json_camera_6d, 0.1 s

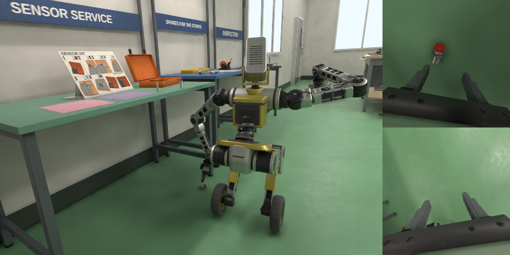R 836 -179 1570, 24 84 48, 76 14 -63, 70. L 91 397 1871, -24 92 30, -12 28 -95, 71. Base. Camera 1011, -5 -96 -28
{"right": {"position": [0.836, -0.179, 1.570], "rotation": [0.601, -0.519, 0.607, 0.761, 0.141, -0.633], "gripper": 0.070}, "left": {"position": [0.091, 0.397, 1.871], "rotation": [0.963, 0.267, -0.043, -0.120, 0.282, -0.952], "gripper": 0.071}, "base": [0.000, 0.000, 0.000]}

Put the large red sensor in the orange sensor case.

{"right": {"position": [0.836, -0.179, 1.570], "rotation": [0.601, -0.518, 0.608, 0.761, 0.139, -0.634], "gripper": 0.070}, "left": {"position": [0.090, 0.398, 1.870], "rotation": [0.963, 0.267, -0.043, -0.120, 0.282, -0.952], "gripper": 0.071}, "base": [-0.001, 0.000, -0.048]}
